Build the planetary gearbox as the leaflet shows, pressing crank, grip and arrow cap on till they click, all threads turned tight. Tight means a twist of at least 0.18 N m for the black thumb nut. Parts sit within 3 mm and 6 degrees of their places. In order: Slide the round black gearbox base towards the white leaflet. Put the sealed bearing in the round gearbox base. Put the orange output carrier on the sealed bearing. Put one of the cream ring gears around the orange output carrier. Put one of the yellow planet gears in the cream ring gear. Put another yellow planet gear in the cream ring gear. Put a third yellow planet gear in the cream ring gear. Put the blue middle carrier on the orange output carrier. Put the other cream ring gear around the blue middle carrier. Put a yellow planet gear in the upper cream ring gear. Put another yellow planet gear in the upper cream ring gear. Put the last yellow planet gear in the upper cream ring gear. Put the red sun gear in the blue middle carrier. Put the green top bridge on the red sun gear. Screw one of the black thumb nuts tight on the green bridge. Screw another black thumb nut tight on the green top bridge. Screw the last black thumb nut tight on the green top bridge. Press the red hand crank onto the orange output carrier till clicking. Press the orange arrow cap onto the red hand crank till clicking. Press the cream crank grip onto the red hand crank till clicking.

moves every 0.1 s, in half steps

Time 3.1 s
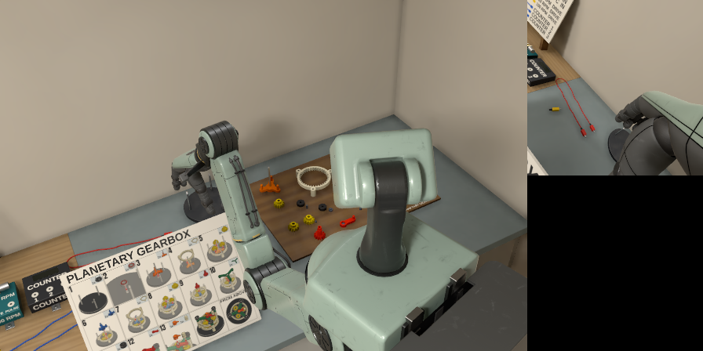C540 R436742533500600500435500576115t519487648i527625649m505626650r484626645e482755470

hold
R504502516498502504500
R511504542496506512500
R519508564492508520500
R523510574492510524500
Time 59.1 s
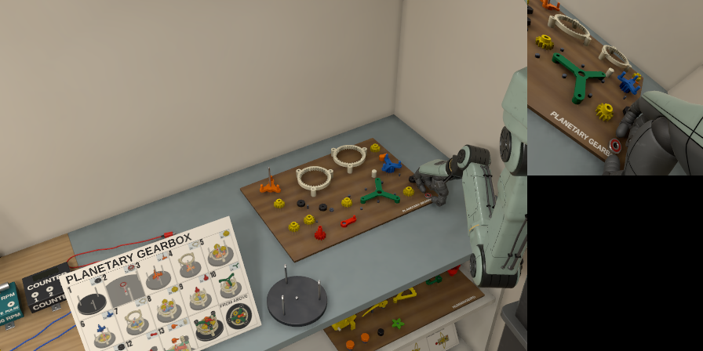C540 R604811595499600502455498589018t522530628i523581630m508552589r487549580e614768484

R500500500
Ri500501501
hold
hold
R500500497
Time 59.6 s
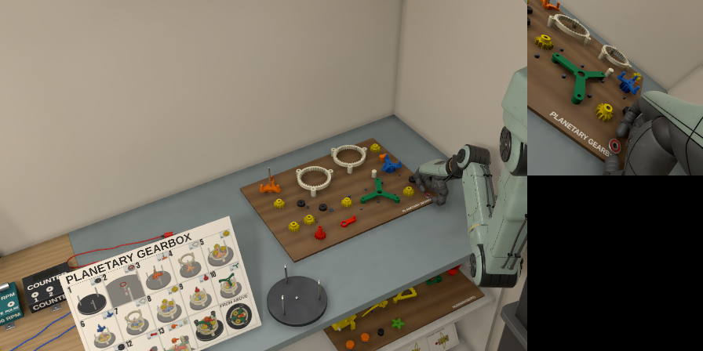C540 R604811595499600502455498589018t522530628i523582630m508552589r487549580e614768484

hold
Rt500502500i500498500
Rt500505500i500495500
hold
Ri500495500
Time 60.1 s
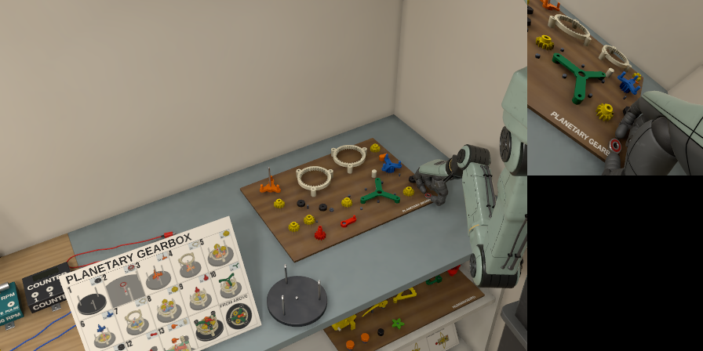C540 R604811594499600502455498589012t522534629i523579630m508552589r487549580e614768484

Ri500495500
Rt500501500
Rt500502500i500495500
Rt500503500i500495500
Rt501500500i500499500
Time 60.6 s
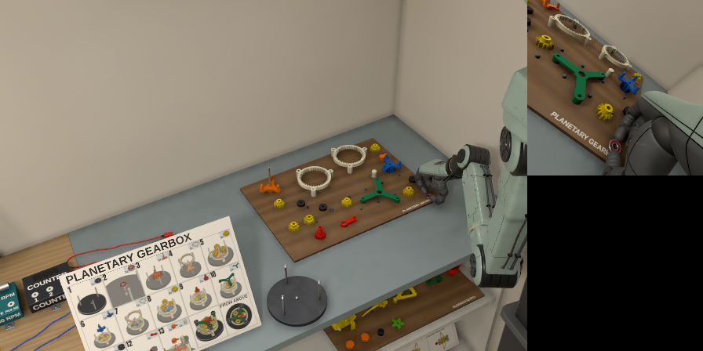C540 R604811594499600502455498589007t522536629i524573631m508552589r487549580e614768484

Rt501505497i501495497m500500498r500500498
Rt501511495i502490495m501500496r500500496
Rt501513494i502488494
Rt501508497i501493497m500500496r500500496
Rt501504498i501496498m500500496r500500497
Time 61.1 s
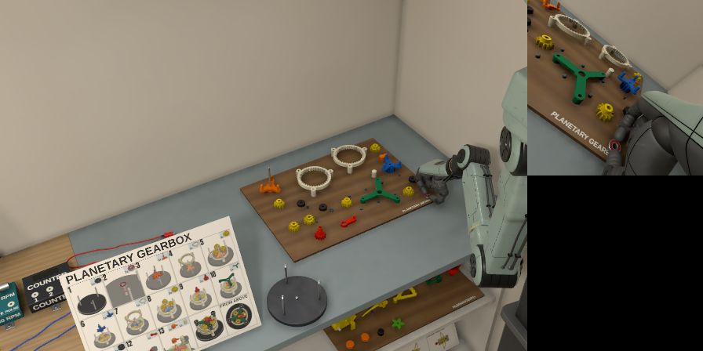C540 R604811594499600502455498589006t522537628i524572630m508552585r487549575e614768484

Rm500500496r500500497
Rm500500496r500500497
Rt500505499i501494498m500500496r500501497
Rt500506499m500500496r500501497
Rm500501497r500501497
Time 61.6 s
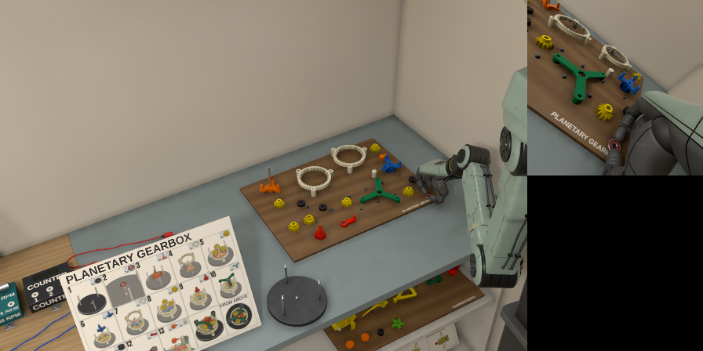C540 R604811594499600502455498589006t522538628i524572630m508552578r487550570e614768484

Rt501508497i501492497
Rt501509496i501491496m500502499r499501498
Rt501511495i502489495m500501499r499502499
Rt501512495i502488494
Rt502514494i503487493
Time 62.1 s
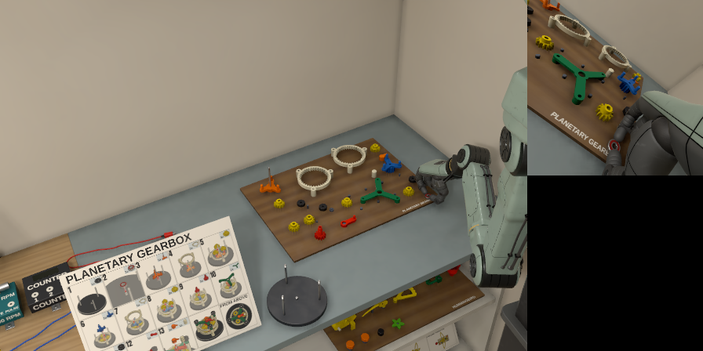C540 R604811594499600502455498589006t522538628i524572630m508554576r486552568e614768484

R497494498
R486468489
R472448475501496498500t502511495i501490495
R445452453500478500500
R423466436497462500500t501512494i501489494
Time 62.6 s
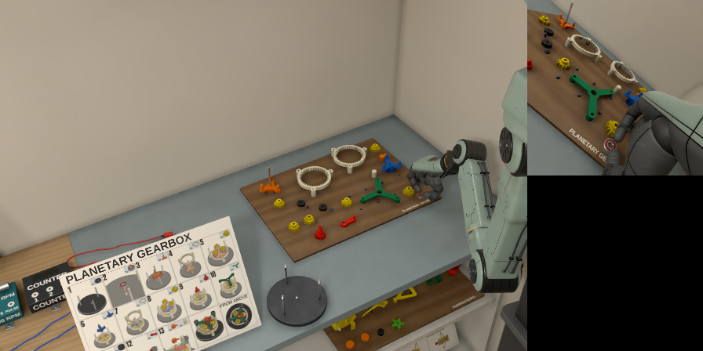C540 R595802586499600502446498584005t522539629i525571630m508554576r486552568e613768481

R411478426497458500500t502513494i502488494
R406484422497460500500
R404486418497460500500t502515493i503486493
R403486420499460502500
R403488420499460502500
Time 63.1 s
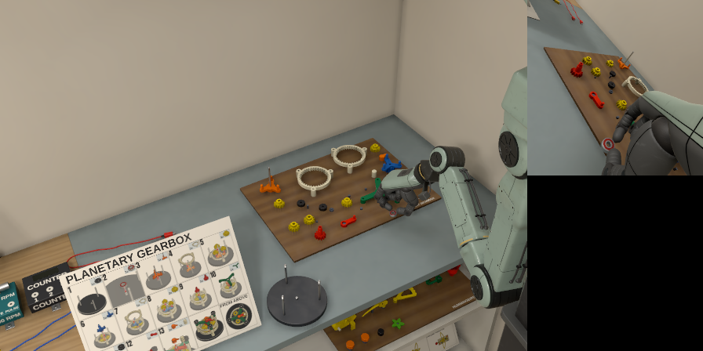C540 R569797564500600501418500558005t523539629i525571631m508554576r486552568e612769472

R404488421496460502500
R404486421496458502500
R403486420496458502500
R403486420498460503500
R403484420498460503500
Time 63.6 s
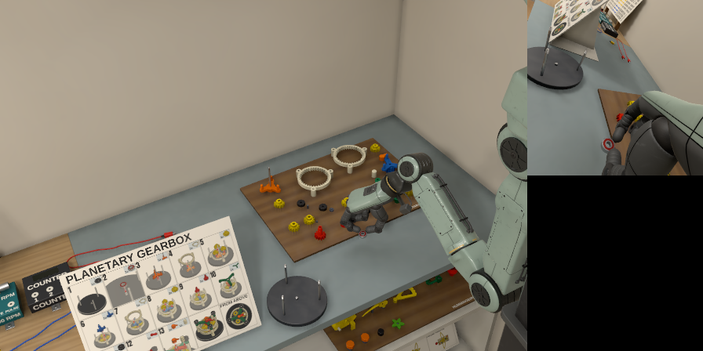C540 R543793542501600500403501523004t523539629i526571631m508554576r486552568e611769470

R403486420496460502500
R403486420496460502500
R403486420498460503500
R403486420498460503500
R403486420497460500500
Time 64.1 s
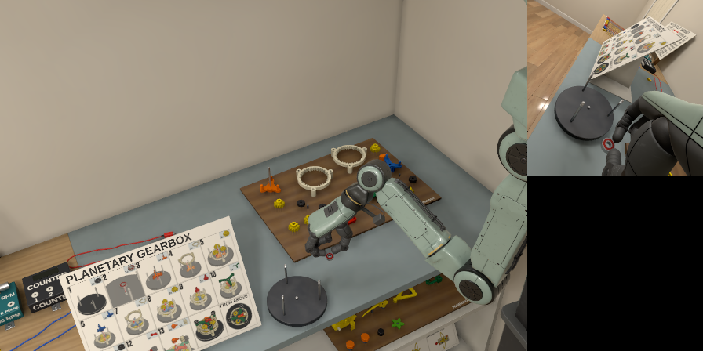C540 R517789519501600499401501485004t523539629i526571631m508554576r486552568e604768476

R404488421497460500500
R409498425496458502500
R420518433496462502500
R444548455498478503500
R469568475
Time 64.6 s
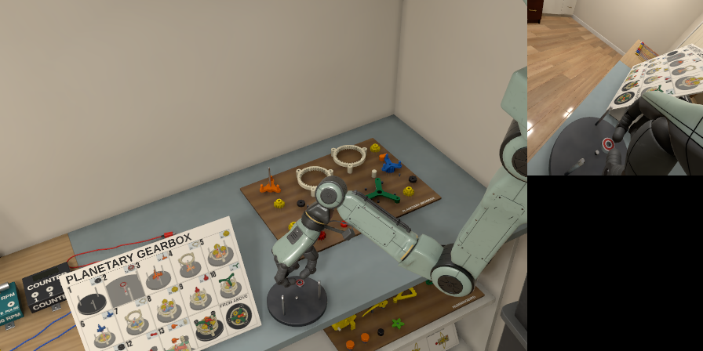C540 R497796503503600498410502457004t523539629i526571631m508554576r486552568e591766481

R490572490
R498560499
R499534502
hold
hold
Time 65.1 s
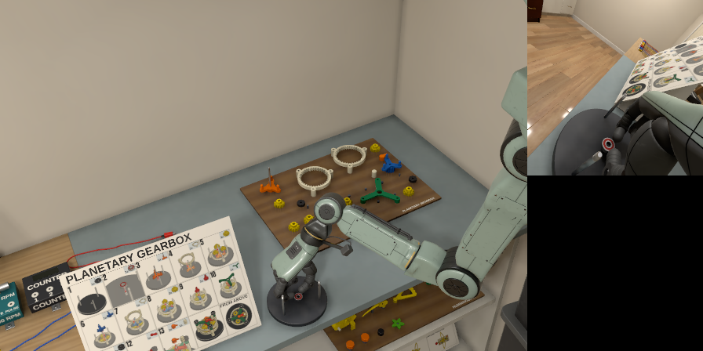C540 R496806502502600497410500457004t523539629i526571631m508554576r486552568e593767479

hold
R500500500497500500500
R495500503493500499500
R492502507490500500500
R495502506493500499500
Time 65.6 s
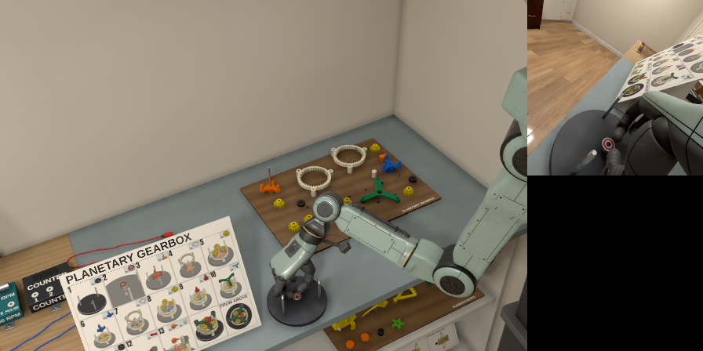C540 R495806502502600492410498457004t523539629i526571631m508554576r486552568e592766481

R498502503
hold
R500502500
R500506500
R500510500
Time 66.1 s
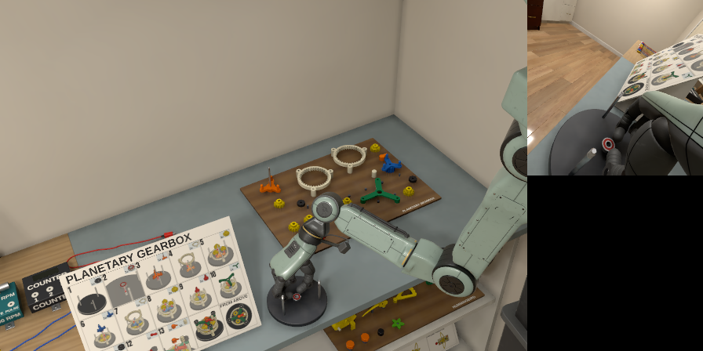C540 R495807502502600492410498457004t523539629i526571631m508554576r486552568e591766481

R500510500
R500500500
hold
hold
Rt503515493i501485491
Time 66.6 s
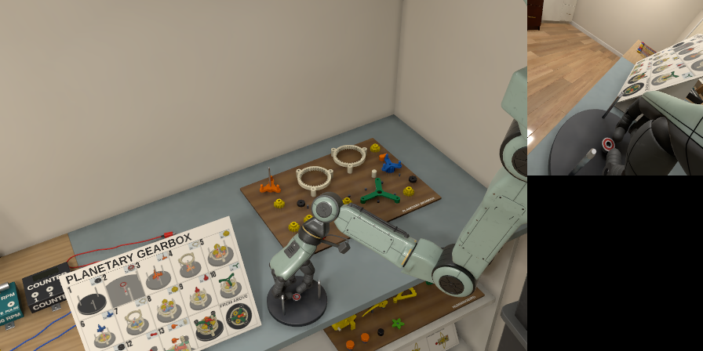C540 R495807502502600492410498457004t523539629i525571631m508554576r486552568e591766481

hold
hold
R499500502t501512495i502488494r500500499
R498502503t501510495i502490494
R498504503t501511495i502489494
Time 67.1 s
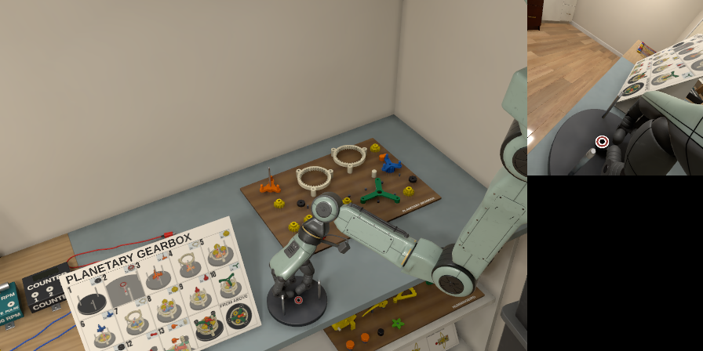C540 R495807503502600492410498457000t525546626i526563627m508554576r486552567e591766481

R499504502t499511495i502490496
R500502500497500500500t499508497i501493498r500500501
Rt500509496i502492497
R502500501t501510495i502491496
Rt500511495i500491496
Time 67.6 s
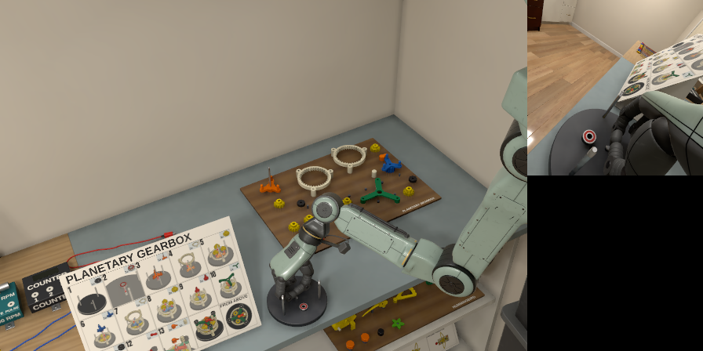C540 R495807502502600491410498457000t523548626i527561628m508554576r486552567e591766481

R500496500500500500500i499491496
R500470500t501510495m500500499r500500499
R500440500500502500500t501507496i499495497m500501498r500501498
R504428495500514500500t500501498i499499499m500500501r500500501
R510432485503530500500t499490500i498510501m500498508r500497507
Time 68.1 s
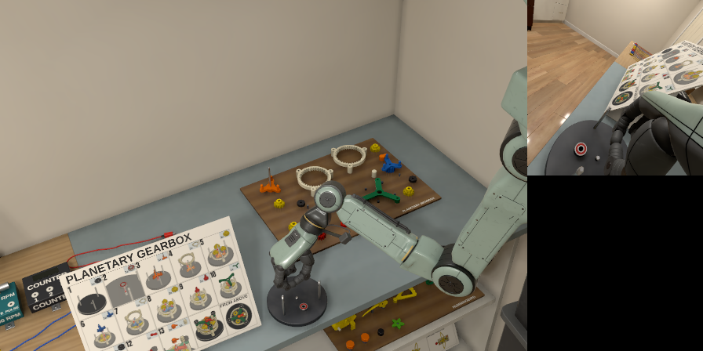C540 R495795502501600492407498464000t523547627i527562628m508554576r486552568e591766481

R516452477506548499500t499482502i498521503m500496511r501495510
R518474474507562498500t499483503i497521502m500499511r500498510
R518488474507568498500t500490501i497512501m500501508r500500507
R514494476507566501500t500497500
R513514480507552501500i499500500r500500501
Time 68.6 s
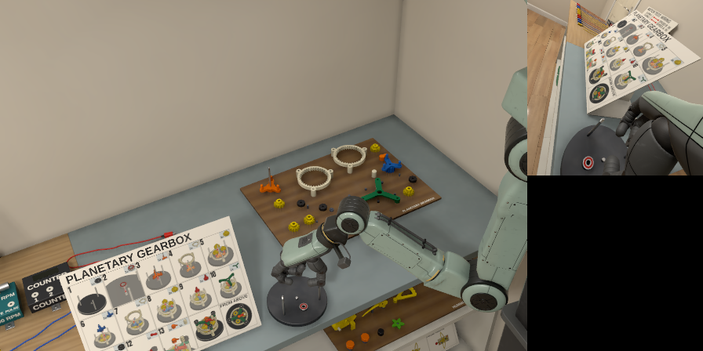C540 R500789495498600499402499522020t522529629i523583631m508553590r487549580e604769471

R512538484504534501500t500501500
R507556491503518500500
R502562497i500499500
R500546497
hold
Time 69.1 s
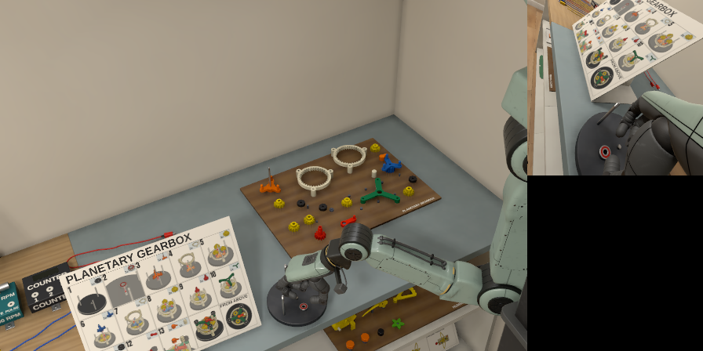C540 R501802494499600501406499533019t522530629i523582631m508553590r487549580e612769468

R500502500
hold
hold
R500512500499502502500
R501526498
R501534498
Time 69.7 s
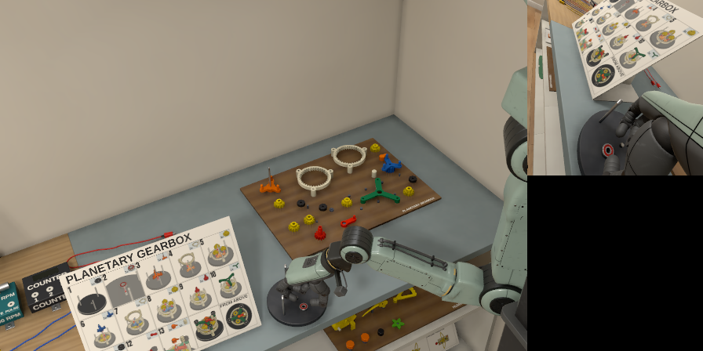C540 R501805494498600500406498534019t522530629i523582631m508553590r487549580e613769468

R500532500
R500522500
hold
hold
Rt500502500i500498500
Rt500504500i500495500
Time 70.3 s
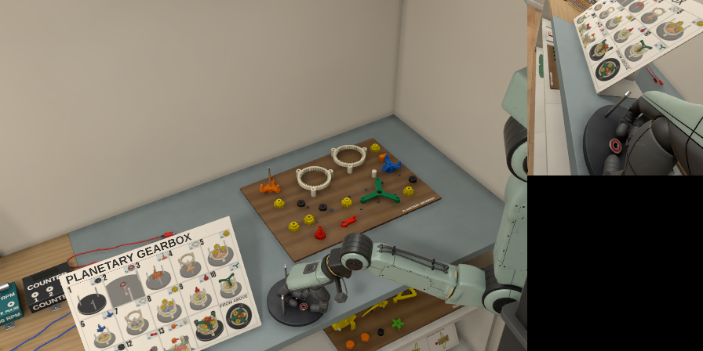C540 R501810494498600500406498534018t522530629i523582630m508553590r487549580e615769468

Rt500504500
Rt500503500i500495500
Rt500502500i500495500
Rt500502500i500495500
Rt500503500i500495500
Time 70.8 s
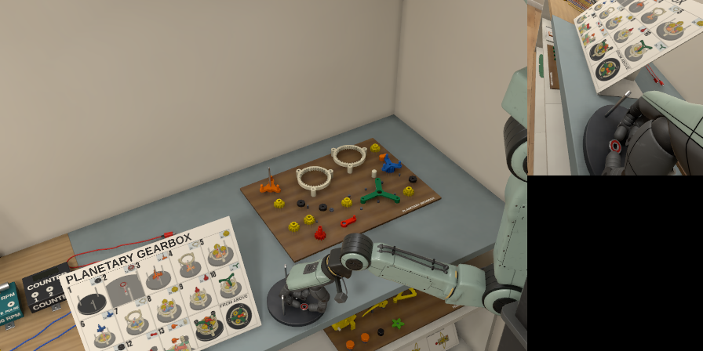C540 R501810494498600500406498534009t522535629i524574630m508553590r487549580e615769468

Rt500503500i500495500
Rt500500499i500499500
Rt501502498i501498498m500500498r500500498
Rt501505497i501496497m500499496r500500496
Ri501495497
Rt500506498i501493497m500500496r500500496
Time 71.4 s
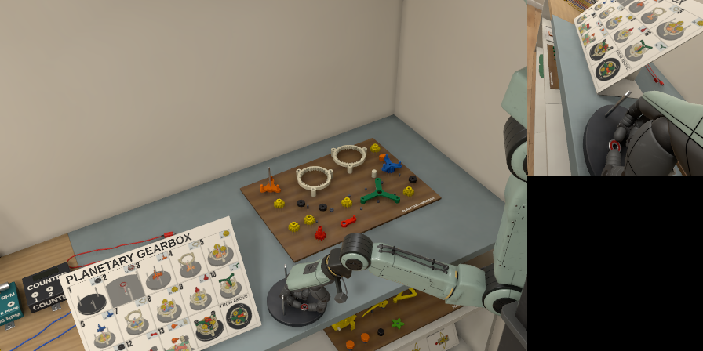C540 R501810494498600500406498534006t523537628i524572630m508552587r487549576e615769468

Rm500500496r500500497
Rm500500496r500500497
Rm500500496r500501497
hold
R502496501m500500496r500501497
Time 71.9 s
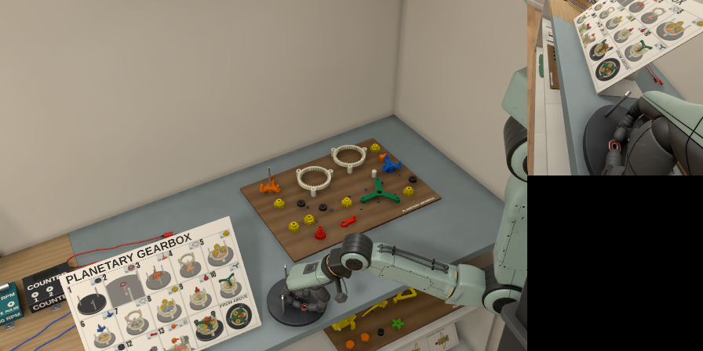C540 R501810494498600500406498534006t523537628i524571630m508552580r487549571e615769468

R500484503
R496476505500504500500m500501497r500501497
R494480508500512500500
R495488509500520500500
R494494511500528500500
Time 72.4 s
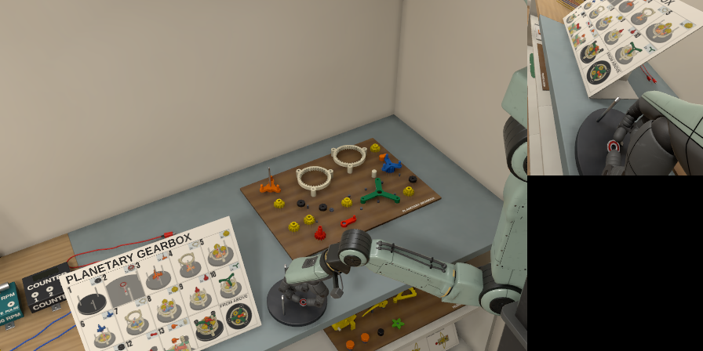C540 R500805495498600500409498542006t522537628i524571630m508553577r487551568e613769468

R493496515500534500500
R492498517500536500500
R492500517502534501500
R492500517503534500500
R492500517501534498500
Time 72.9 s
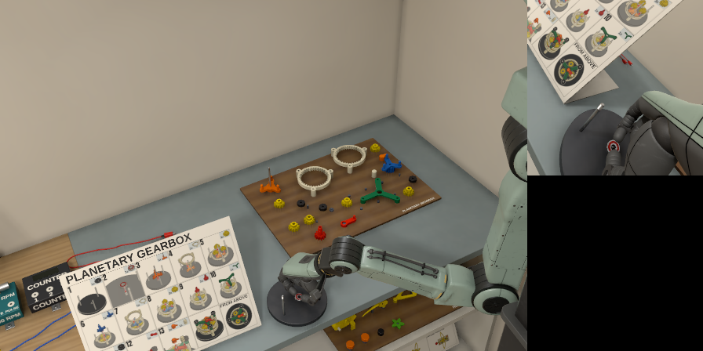C540 R498805500498600501428498569006t522537628i524571630m508553577r487551568e607769469

R492502514500528500500
R495506509500520500500
R499504504
hold
hold
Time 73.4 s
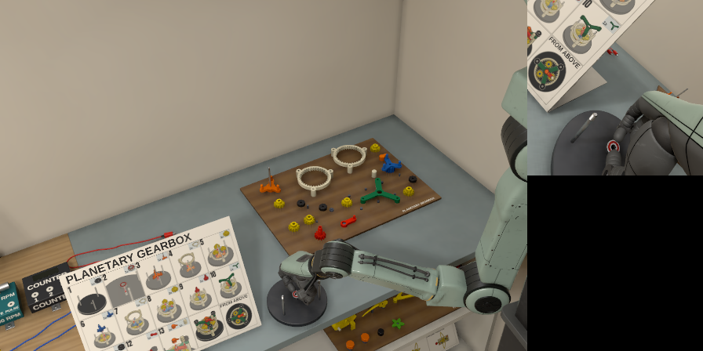C540 R497806502498600502439498579006t522537628i524571630m508553577r487551568e604769469

R500500500497500500500
R499502502487498500500
R500502503480496499500
R502502504479496501500
R502504504483496502500
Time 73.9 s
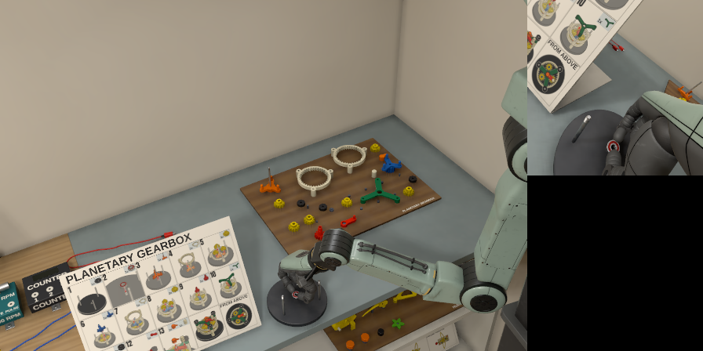C540 R497806502498599488437508577006t522537628i524571630m508553577r487551568e602768470

R500504503490498500500
R502506501
R502508501
R502510501
R502510501
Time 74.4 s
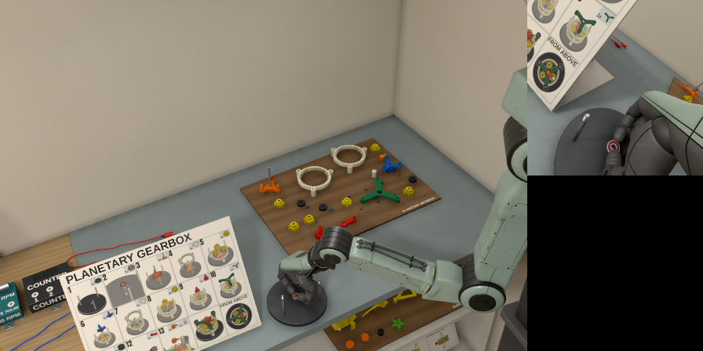C540 R497808502499599485436510576006t522537628i524571630m508553577r487551568e602768471

R500500500500500500500
hold
hold
R502500501
hold
hold
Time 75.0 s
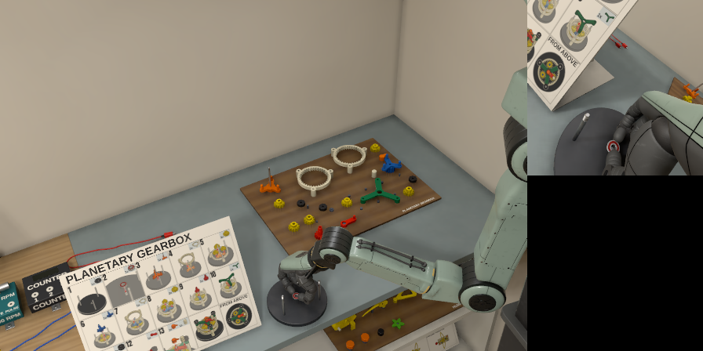C540 R497808502499599485436511576006t522537628i524571630m508553577r487551568e602768471

R503504500499502502500
R503508500499504502500
hold
hold
R502504501
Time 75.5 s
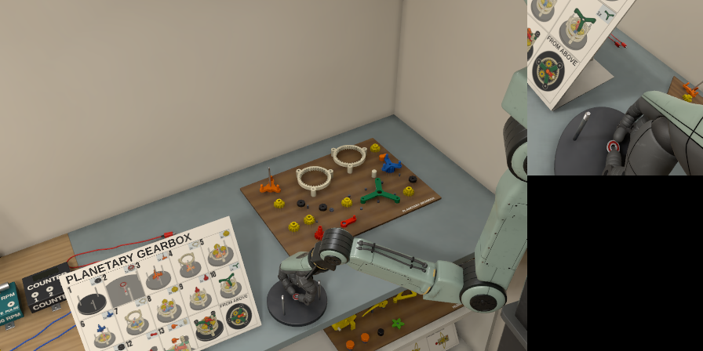C540 R497808502498599485437510577006t522537628i524571630m508553577r487551568e603768471

hold
R502502501499502502500t501504498i501495498m500501499r500501500
Rt500501499i500498499m500500499
Rt500499500i500501500m500499500r500499500
Rm500499501r500499500
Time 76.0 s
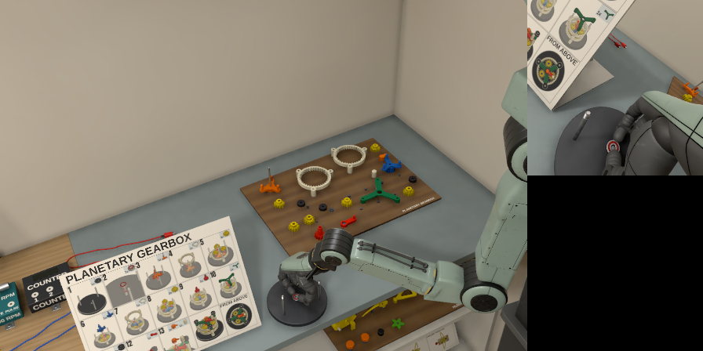C540 R497809502498599485437510577006t522537628i525571630m508553576r487551568e603769471

Rt500498500i500502500
hold
Rt500497500i499504500
Rt500496500i498508500m500500504r500499503
Rt500498500i498509500m500500507r500499506
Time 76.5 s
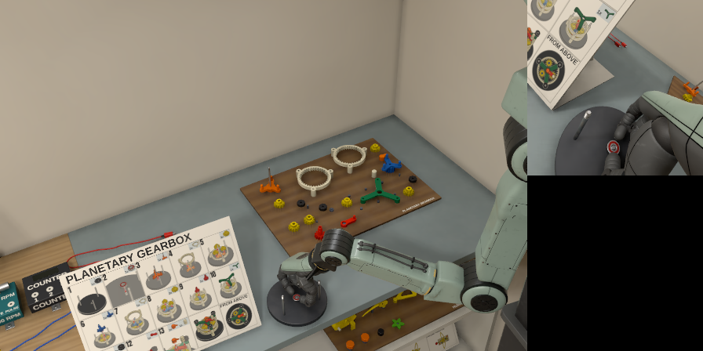C540 R497809501498599485437510577014t522532628i524578630m508553579r487550570e603769471

Ri498507500m500500507r500498507
Ri498504500m500500507r500499507
Rm500500506r500500506
Rr500500504
Ri499501500
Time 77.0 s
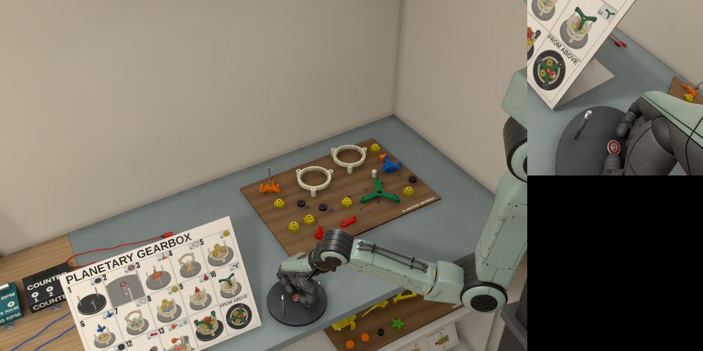C540 R497809501498599485437510577016t522532628i523582630m508553589r487548579e603769471

R502492504i499500500
R503466503
R502436504i499499500
R500414503
R502406501i499498500
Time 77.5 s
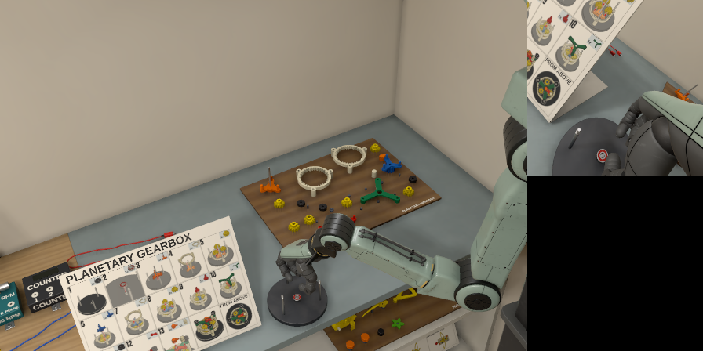C540 R497794502497599485437510577016t522532628i523581630m508553589r487548580e600768471

R500416500
R498432499i500499500
R498462499i500499500
R500488500
hold
hold
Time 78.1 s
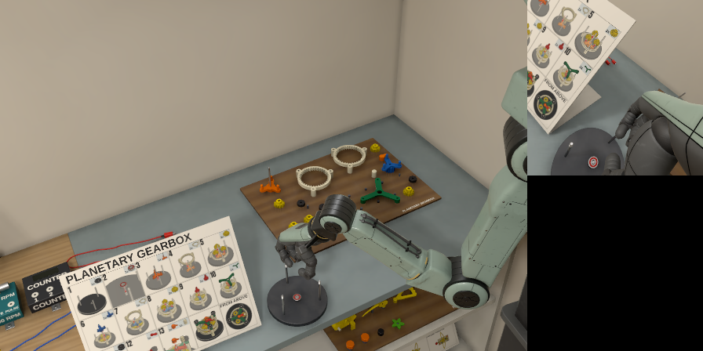C540 R498783502497599485438510577015t522533628i523580630m508553589r487548580e594767473

hold
Rt501497505i499505507
Rt501485516i497518517
Rt500470520i497534518
Rt500464513i499533509
Rt498471503i500524500
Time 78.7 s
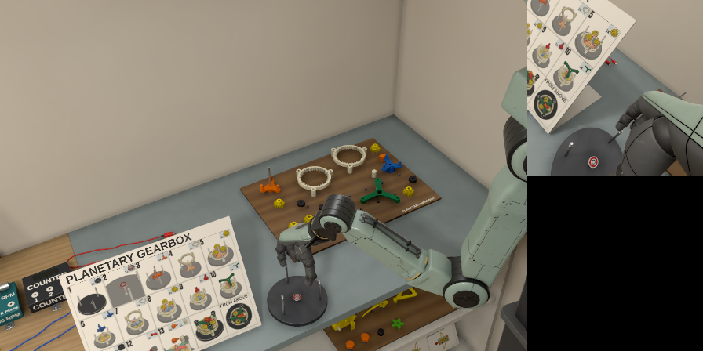C540 R498783502497599485438510577062t523503649i520615650m508553589r487548580e594767473

Rt497485498
Rt497494498
hold
hold
hold
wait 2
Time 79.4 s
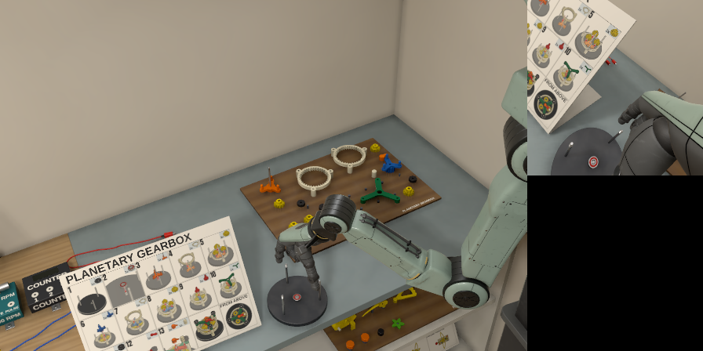C540 R498783502497599485437510577083t519487647i520625648m508553589r487548580e594767473

hold
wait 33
R495490532500498500500t500507502i500493502
R492482565t500510502i500490502
R488486595502494501500t500512501i499488501
R486494614503492503500t501511500i500489500
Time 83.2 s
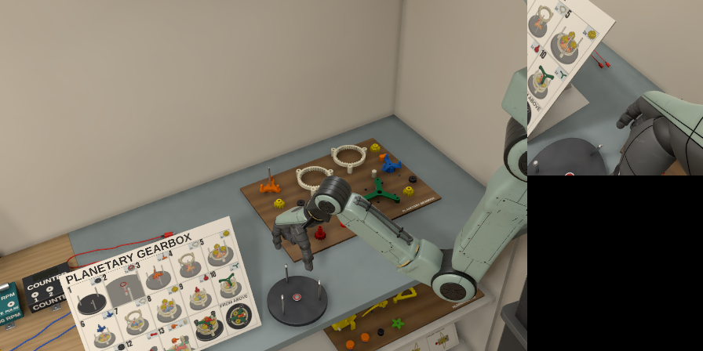C540 R495780518498599485435510575065t519499649i519612650m508553589r487548580e589766477

R487498622505492504500t500510500i500490500
R485500624506492502500t500509500i500490500
R485500624506492502500t500510500i500490500
R485498624505492504500t500508500i500496500
R485498624505492504500t500503500i500497500
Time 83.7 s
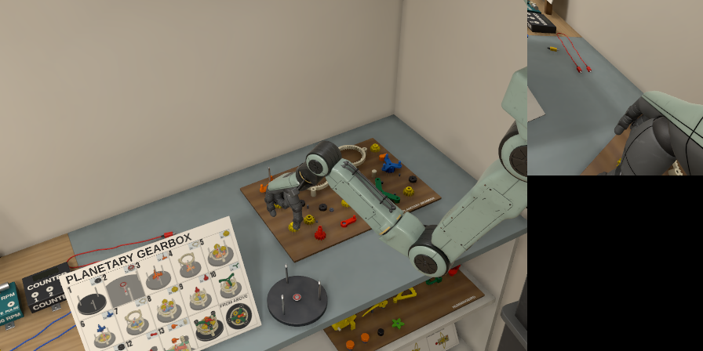C540 R491780552497599488428506570044t520513649i520599650m508553589r487548580e580761492

R485498621506494502500t500502500
R485500621506494502500i500496500
R484500623505492504500t500500499i500499500
R485498624505492504500t500502500i500498500
R485498621505492504500t500501500i500501500
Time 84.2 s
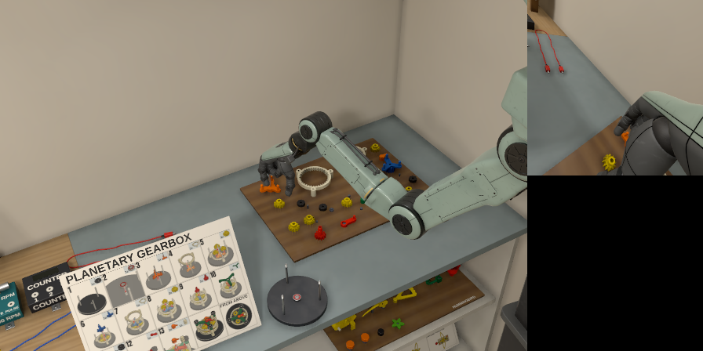C540 R487780586496599490423503564041t520515649i520596650m508553589r487548580e571749513

R487500610506494502500
R488502598506494502500
R488514585505494504500
R490534567503496502500
R493550551
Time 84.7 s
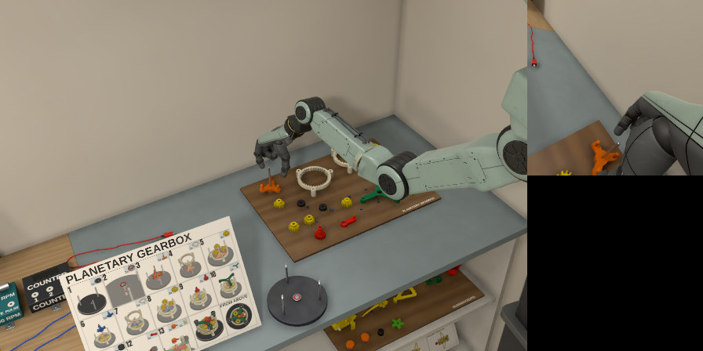C540 R484785610496600492420502560041t520515649i519597650m508553589r487548580e565733530

R495558532
R496560512
R497540500503500502500
hold
R498502499
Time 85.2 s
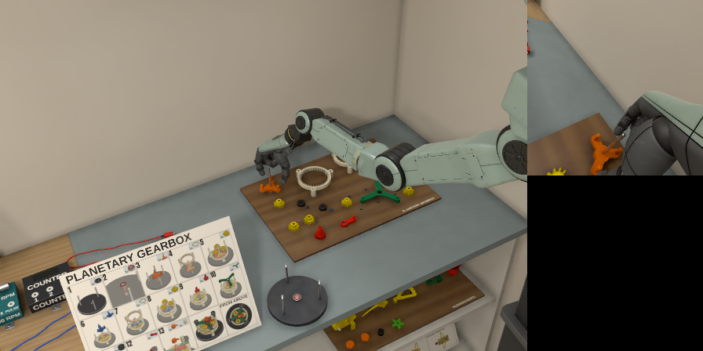C540 R483795613495600493420500560041t520515649i519597650m508553589r487548580e564729534

hold
hold
R500514497
R502528497
R502534497
